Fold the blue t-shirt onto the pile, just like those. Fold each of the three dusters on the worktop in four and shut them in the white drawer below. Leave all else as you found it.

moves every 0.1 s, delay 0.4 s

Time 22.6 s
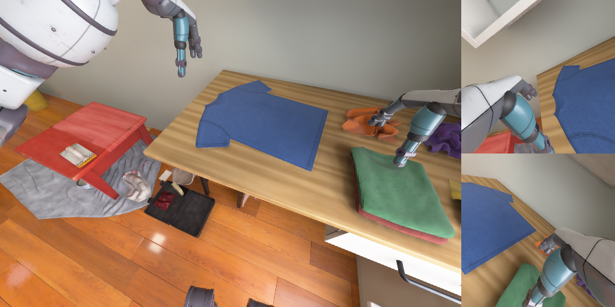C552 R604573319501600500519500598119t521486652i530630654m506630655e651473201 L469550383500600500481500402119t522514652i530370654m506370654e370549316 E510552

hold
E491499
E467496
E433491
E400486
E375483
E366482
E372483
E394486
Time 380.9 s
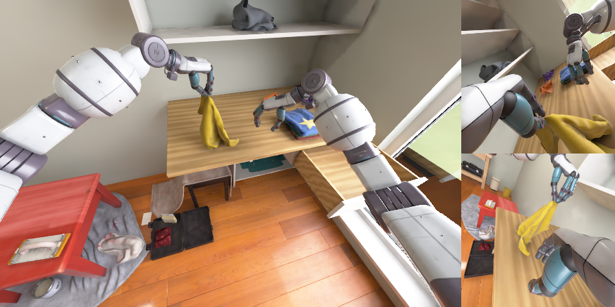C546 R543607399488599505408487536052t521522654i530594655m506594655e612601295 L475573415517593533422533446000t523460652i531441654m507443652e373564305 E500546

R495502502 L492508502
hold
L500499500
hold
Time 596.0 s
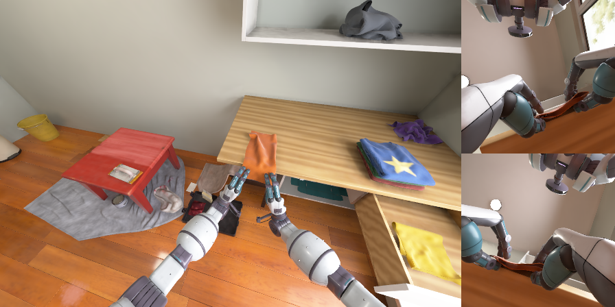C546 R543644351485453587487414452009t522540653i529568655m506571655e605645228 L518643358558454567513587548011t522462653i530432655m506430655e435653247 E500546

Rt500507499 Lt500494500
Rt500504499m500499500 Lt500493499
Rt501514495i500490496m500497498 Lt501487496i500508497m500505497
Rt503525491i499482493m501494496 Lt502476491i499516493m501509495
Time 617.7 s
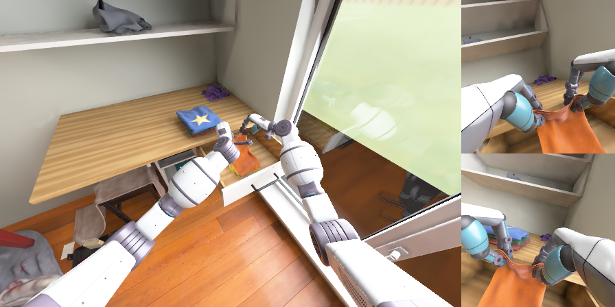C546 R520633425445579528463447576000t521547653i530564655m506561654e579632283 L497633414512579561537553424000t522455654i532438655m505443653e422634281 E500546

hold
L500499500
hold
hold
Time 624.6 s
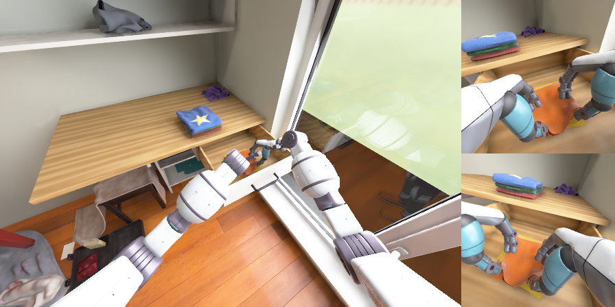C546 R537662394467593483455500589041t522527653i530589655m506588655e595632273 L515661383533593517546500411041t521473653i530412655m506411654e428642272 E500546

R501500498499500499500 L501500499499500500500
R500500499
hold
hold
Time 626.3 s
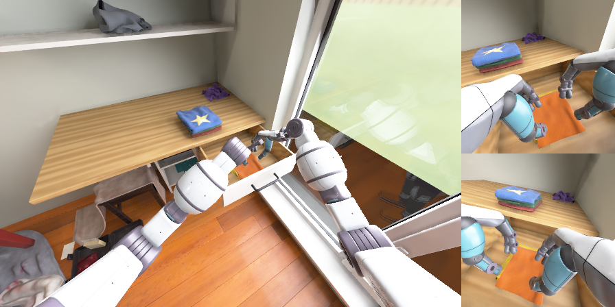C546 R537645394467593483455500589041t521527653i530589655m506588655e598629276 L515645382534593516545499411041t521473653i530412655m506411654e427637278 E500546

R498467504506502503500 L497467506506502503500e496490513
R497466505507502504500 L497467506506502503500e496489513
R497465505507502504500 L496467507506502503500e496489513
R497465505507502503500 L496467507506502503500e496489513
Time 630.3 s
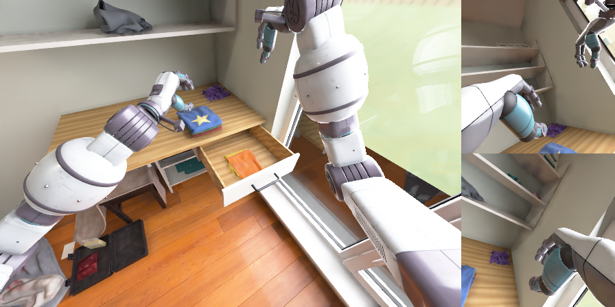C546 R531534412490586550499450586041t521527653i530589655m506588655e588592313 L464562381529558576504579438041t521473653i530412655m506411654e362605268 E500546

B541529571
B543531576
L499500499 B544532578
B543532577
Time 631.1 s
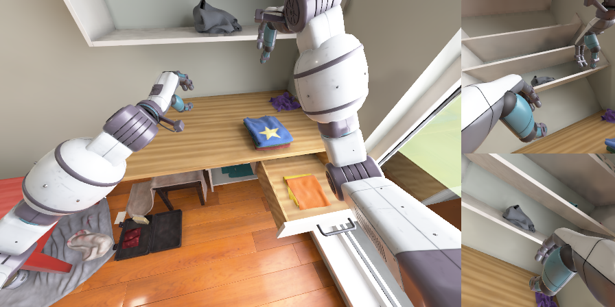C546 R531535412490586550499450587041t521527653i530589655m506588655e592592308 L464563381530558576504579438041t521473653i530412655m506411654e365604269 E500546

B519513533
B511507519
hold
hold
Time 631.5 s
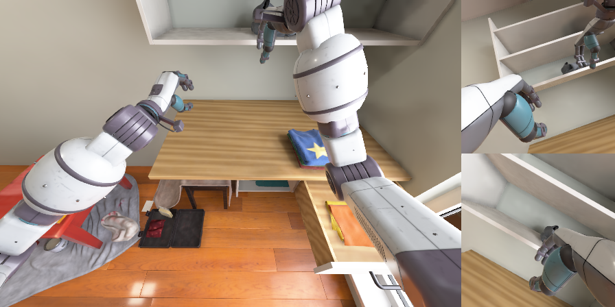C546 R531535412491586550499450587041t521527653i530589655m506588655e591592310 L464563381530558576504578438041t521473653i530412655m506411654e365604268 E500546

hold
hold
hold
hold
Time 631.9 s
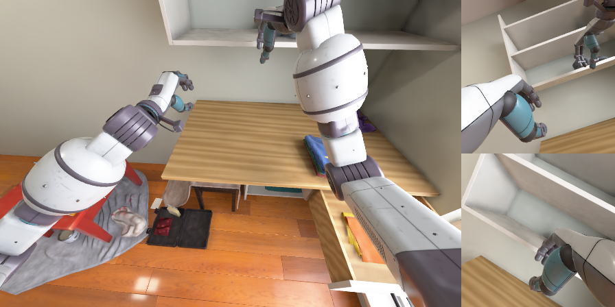C546 R531535412491586550499450587041t521527653i530589655m506588655e588592313 L464563381530558576504579438041t521473653i530412655m506411654e362604267 E500546

hold
hold
hold
hold
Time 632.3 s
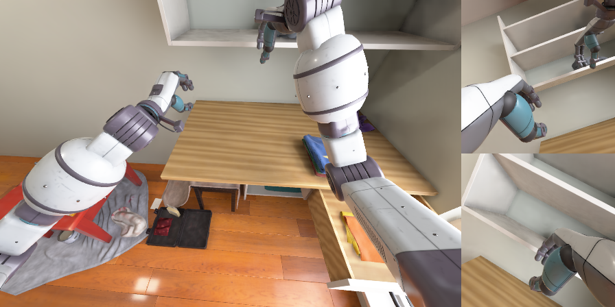C546 R531535412491586550499450586041t521527653i530589655m506588655e588592313 L464563381530558576504579438041t521473653i530412655m506411654e362604268 E500546

R509504499499502500500m500501500
R519507498499503500500t500496500i500504500m500504500
R527509497498504500500m500505500
R529510497498505500500
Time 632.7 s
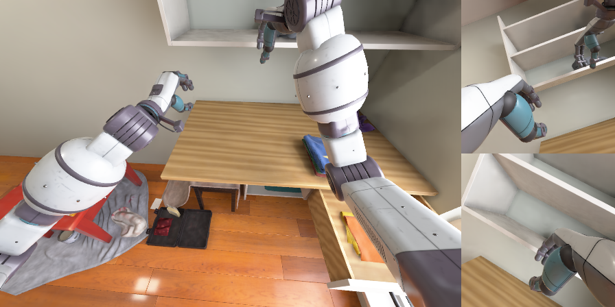C546 R531535412491586550499450586041t521527653i530589655m506588655e588592314 L464563381530558576504579438041t521473653i530412655m506411654e362605268 E500546

R530511497497506500500t500498500
R531512497497506499500i500501500
R533513497497506499500
R535515497497506499500
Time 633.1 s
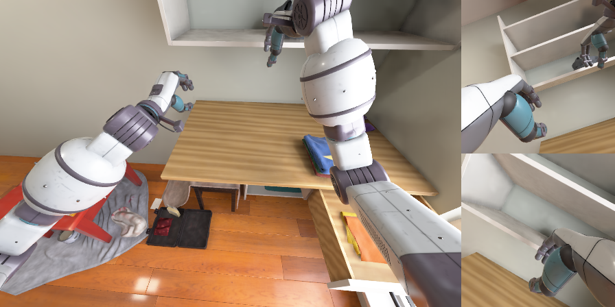C546 R539537410493587549503451587048t521524653i530592655m506593655e591594311 L464563381530558576504579438041t521473653i530412655m506411654e362604268 E500546

R537515497497507500500
R538516497497507500500
R539517497497507499500
R539518498497507499500e521504485
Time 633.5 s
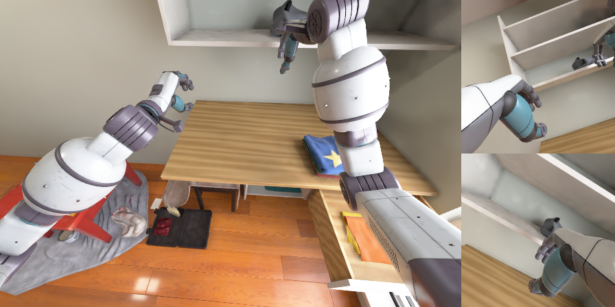C546 R553543409497589546510455589050t521523653i530593655m506593655e597596307 L464563381530558576504579438041t521473653i530412655m506411654e362604268 E500546

R540519498496508499500
R541519497496508500500
R541520497496508500500
R541522497497508499500
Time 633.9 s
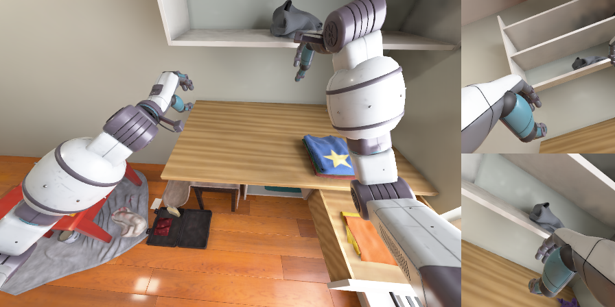C546 R568550407502591542518458589050t521523653i530593655m506593655e604599301 L464563381530558576504579438041t521473653i530412655m506411654e362604268 E500546

R541521498497508499500
R541522498496509499500
R541522499496509500500
R540524500496509501500
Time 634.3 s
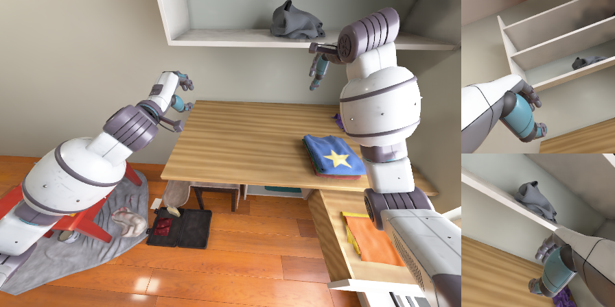C546 R586558406506593537529463588050t521523653i530593655m506593655e612602295 L464563381530558576504579438041t521473653i530412655m506411654e362604268 E500546

R540524501496509502500e512501488
R540524503496509502500
R540523505496509502500
R538525507496509501500
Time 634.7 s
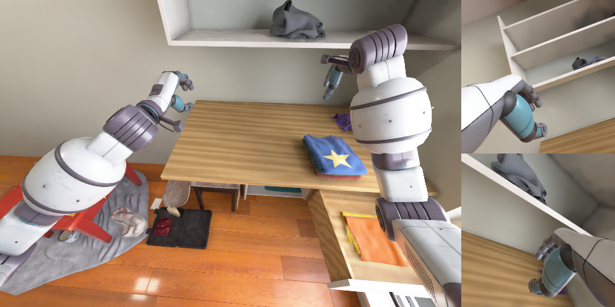C546 R603567405510594531539467586050t521523653i530593655m506593655e618604289 L464563381530558576504579438041t521473653i530412655m506411654e362604268 E500546

R536525508496509501500
R535525509496508501500
R535524510497508502500
R534524510497508502500
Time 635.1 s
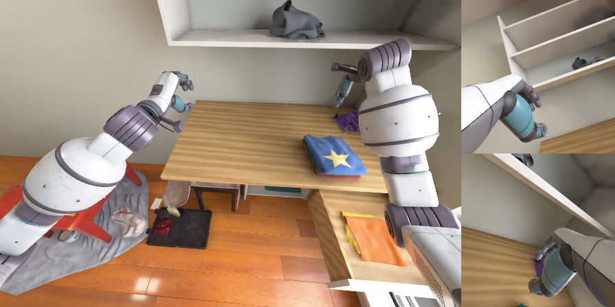C546 R620577406510597524551474582050t521523653i530593655m506593655e622605284 L464563381530558576504579438041t521473653i530412655m506411654e362605268 E500546

R532524511497508501500
R530523511497507501500
R528522511497507501500
R527520511497506501500
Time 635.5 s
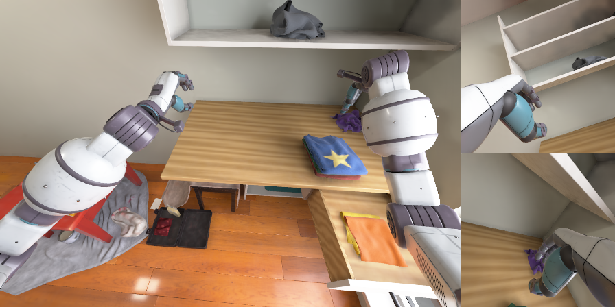C546 R635588409510598517561480577050t521523653i530593655m506593655e623604284 L464563381530558576504579438041t521473653i530412655m506411654e362605268 E500546

R525520511498506500500
R523519510498506500500
R520517509498505500500
R517514508498504500500
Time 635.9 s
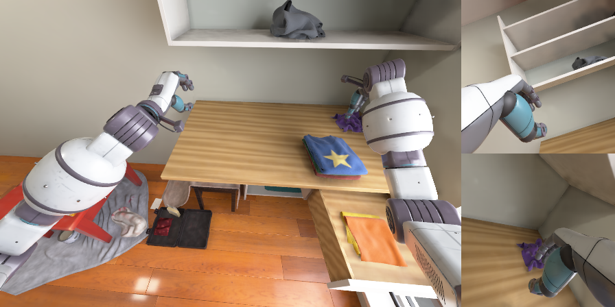C546 R647597413508599511569486571050t521523653i530593655m506593655e622602286 L464563381530558576504579438041t521473653i530412655m506411654e362605268 E500546

R510509505
R504502502501501500500
hold
hold
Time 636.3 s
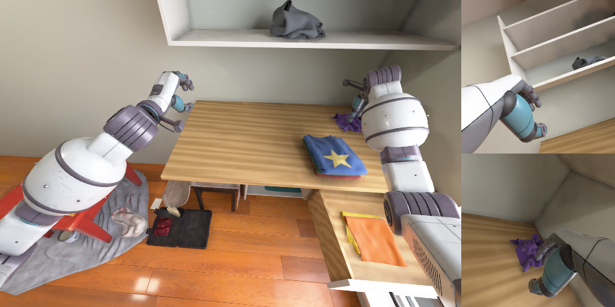C546 R657605417508599507575490565050t521523653i530593655m506593655e621599289 L464563381530558576504579438041t521473653i530412655m506411654e362605268 E500546

R501500503500497500500e504496499
R504501505499494499500
R506500506499492499500
R505501507499492500500
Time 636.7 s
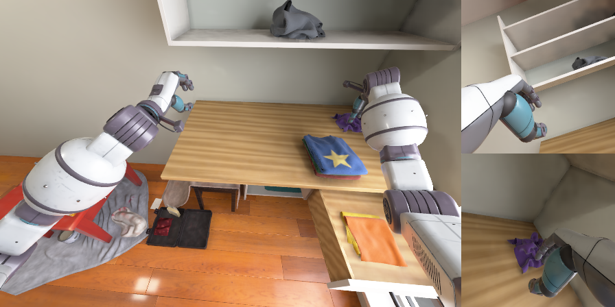C546 R659606417508599507576490564050t521523653i530593655m506593655e620599290 L464563381530558576504579438041t521473653i530412655m506411654e362605268 E500546

R506501508499491500500
R506501508499490499500
R507502507500489499500
R507503507500488500500
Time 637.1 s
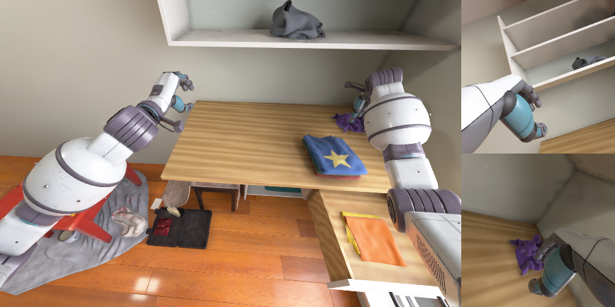C546 R660607419508599506570490571050t521523653i530593655m506593655e622597290 L464563381530558576504579438041t521473653i530412655m506411654e362605268 E500546

R507504507499488500500
R506505507499488499500
R506505507499488499500
R506506507499487499500
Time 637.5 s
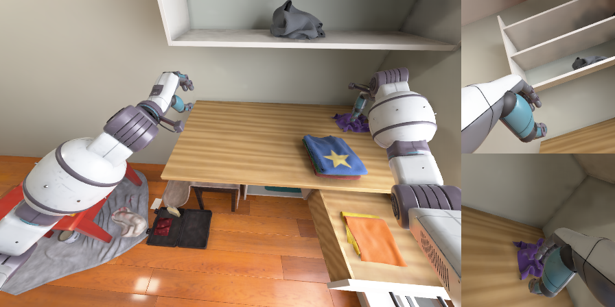C546 R663607423508600505559491580050t521523653i530593655m506593655e623594291 L464563381530558576504579438041t521473653i530412655m506411654e362605268 E500546

R505507506499487500500
R504508505500487500500
R504509504500487500500
R504509504499487499500
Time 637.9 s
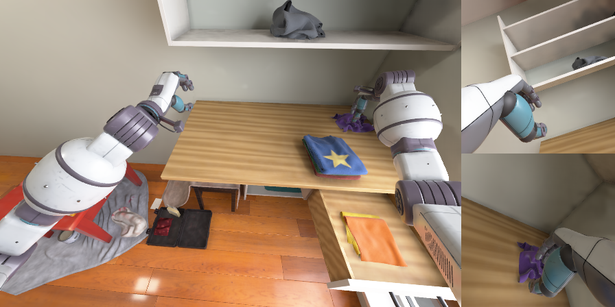C546 R666609425509600504543492590050t521523653i530593655m506593655e624591293 L464563381530558576504579438041t521473653i530412655m506411654e362605268 E500546

R503509504499487499500
R502510503499488499500
R501512502499488500500
R501511501499489500500
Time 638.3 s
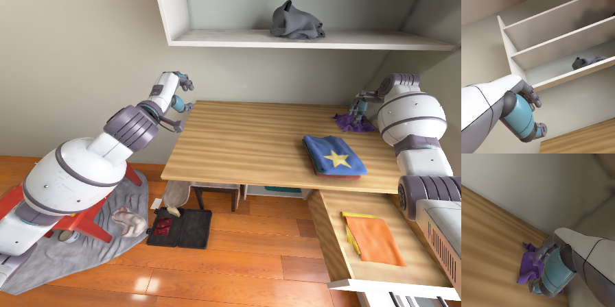C546 R668613428508600505525493597050t521523653i530593655m506593655e625588294 L464563381530558576504579438041t521473653i530412655m506411654e362605268 E500546

R501511501499491499500
R500515500499494499500
R500520500500497500500
R500524499500499500500
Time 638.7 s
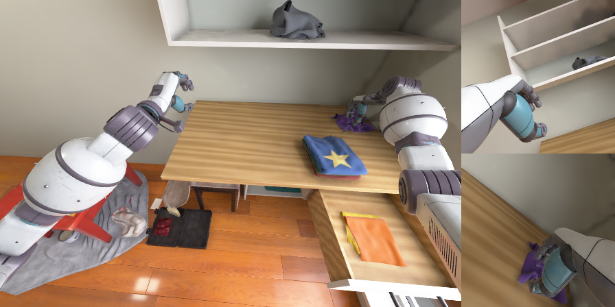C546 R668617429509600504507495600050t521523653i530593655m506593655e625584296 L464563381530558576504579438041t521473653i530412655m506411654e362605268 E500546

R501526499
R500524500
R500514500
R499505500
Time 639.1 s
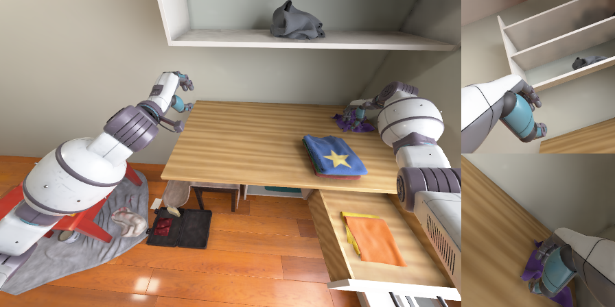C546 R669624429509599504500496600050t521523653i530593655m506593655e624583298 L464563381530558576504579438041t521473653i530412655m506411654e362605268 E500546

R500502500
hold
hold
hold
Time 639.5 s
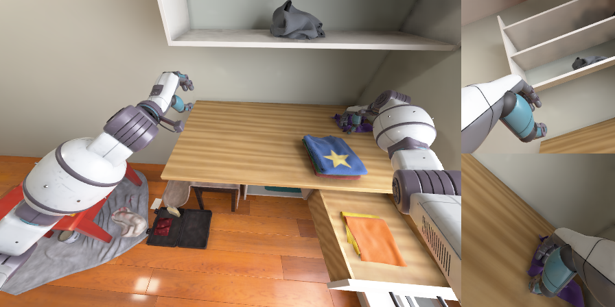C546 R669631429509600504500496600050t521523653i530593655m506593655e622586297 L464563381530558576504579438041t521473653i530412655m506411654e362605268 E500546

hold
hold
R500503500
hold
Rt501499500
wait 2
R500502501t501503501i500496500m500496500
Rt500504501i500494500m500495500
Rt500505500i500494500m500495500
Rt500507500i500494500m500495500
Rt500507500i500494500m500495500
Ri500494500m500495500
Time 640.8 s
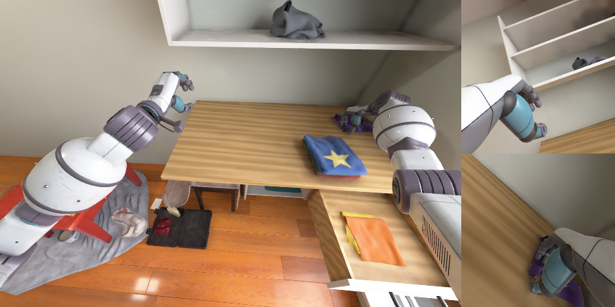C546 R669631429509600503500497600049t521523653i530592655m506593655e622585298 L464563381530558576504579438041t521473653i530412655m506411654e362605268 E500546

Rt500507500i500494500m500495500
Rt501508499i500494500m500495500
Rt501508499i500494500m500494500
Rt501508500i500493500m500494500
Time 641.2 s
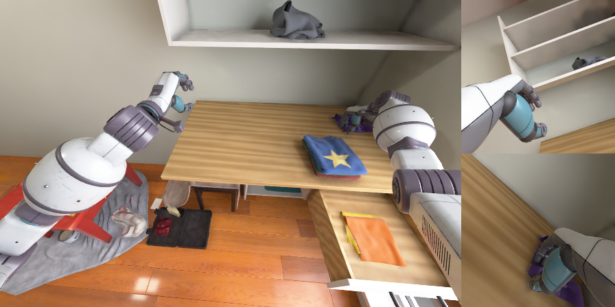C546 R669631429509600503500497600037t521527654i530584655m506586655e622585298 L464563381530558576504579438041t521473653i530412655m506411654e362605268 E500546

Rt500506500i500493500m500494500
Rt500507500i500493500m500494500
Rt500508499i500493499m500494499
Rt501508499i500493499m500494499
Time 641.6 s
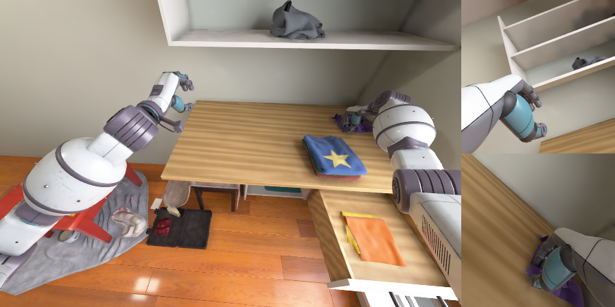C546 R669631429509600503500497600024t521533654i530576655m506579655e622585298 L464563381530558576504579438041t521473653i530412655m506411654e362605268 E500546

Rt501507500i500494500m500495500
Rt501506500i500495500m500496501
Rt501507499m500495500
Rt501505499m500494499
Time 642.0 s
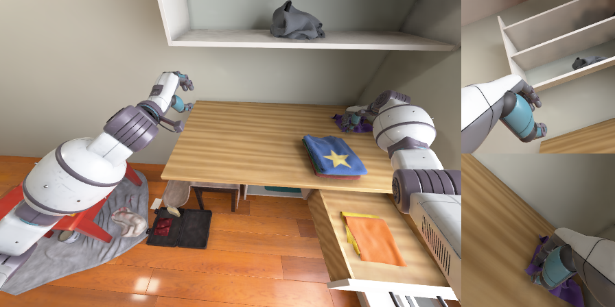C546 R669631429509599504500496600009t521540654i530568655m506571655e622585298 L464563381530558576504579438041t521473653i530412655m506411654e362605268 E500546

Rt501510497i500494498m500497498
Rt502522493i499487495m500494496
Rt504532488i499481492m501491495
Rt504535486i498479490m501490495
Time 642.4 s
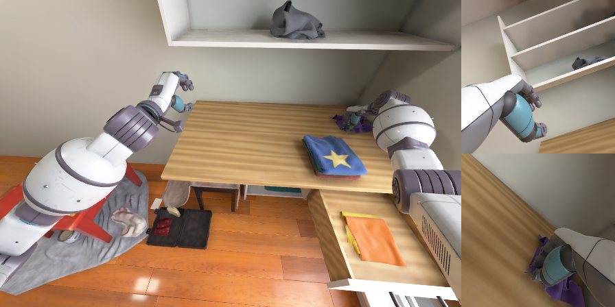C546 R669631429509599504500496600001t521543655i530563655m506566655e622586298 L464563381530558576504579438041t521473653i530412655m506411654e362605268 E500546

R500502500
hold
R500503500
hold
